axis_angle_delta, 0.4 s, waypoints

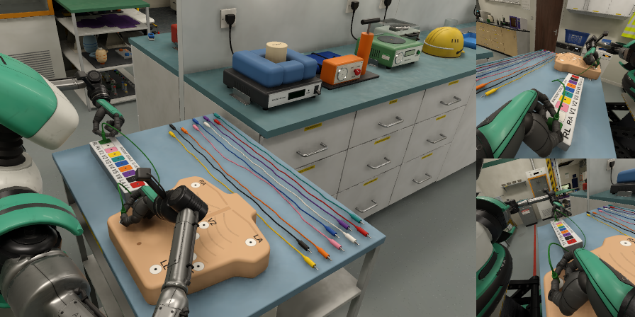R 298 -85 914, -66 38 -65, 51 86 -2, 1, tips 17 36 106, 19 58 108, 6 46 63, -10 43 56, -22 41 51. L 392 333 890, -54 -50 -68, -65 76 -4, 1, tips 17 -36 106, 18 -58 108, 7 -45 63, -10 -43 56, -22 -41 51. Base. Camera 103 -790 1523, 50 68 -53, 82 -57 5

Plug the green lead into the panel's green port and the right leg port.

right position: 0.1 0.0 0.0; rotation: -0.62 0.78 0.08 0.2; gripper: 0.0; thumb: 0.3 2.2 -1.4; index: 0.4 -2.0 -1.4; middle: 0.0 0.0 0.0; ring: 0.0 0.0 0.0; little: 0.0 0.0 0.0
left position: 0.1 0.0 0.0; rotation: 0.22 0.96 -0.15 0.1; gripper: 0.0; thumb: 0.2 -1.9 -1.1; index: 0.4 1.7 -1.1; middle: 0.0 0.0 0.0; ring: 0.0 0.0 0.0; little: 0.1 0.1 0.1
base: 0.0 0.0 0.0
